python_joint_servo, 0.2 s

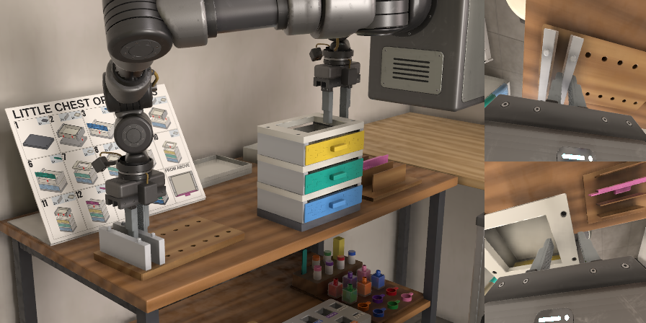R joints 103 7 -108 126 -69 1 31, 372 -69 995, 0 0 -100, -7 -100 0, 47. L joints 87 56 -124 96 -54 -5 -52, 458 453 833, 0 0 -100, 0 -100 0, 13. Torso joints 799. Camera -587 1286 1361, 65 -71 -28, -74 -68 0
right.servo_j([1.805, 0.127, -1.887, 2.206, -1.201, 0.022, 0.545])
right.gripper.move(0.047)
left.servo_j([1.523, 0.979, -2.158, 1.668, -0.948, -0.087, -0.900])
left.gripper.move(0.013)
torso.move(0.799)

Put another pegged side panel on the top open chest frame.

right.servo_j([1.806, 0.125, -1.889, 2.202, -1.203, 0.025, 0.541])
left.gripper.move(0.000)
